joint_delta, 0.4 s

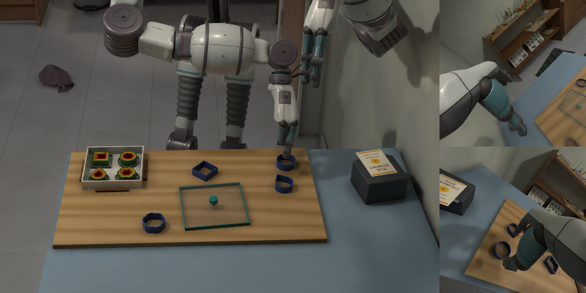R joints 79 -6 -101 96 -151 87 -85, 470 352 875, -1 -1 -100, 97 24 -1, 44, tips 21 13 153, 21 102 155, 9 54 93. L joints 66 48 -12 101 51 -103 17, 713 441 1279, 0 0 -100, -100 0 0, 119, tips 21 13 152, 30 -130 154, 6 -130 154. Torso joints 540. Base. Camera 2160 613 2077, -79 -21 -58, -27 96 1

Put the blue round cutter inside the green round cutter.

R439506522478438492459501t500500500i500500500m500500499 L499500500500500501500500 B500500500
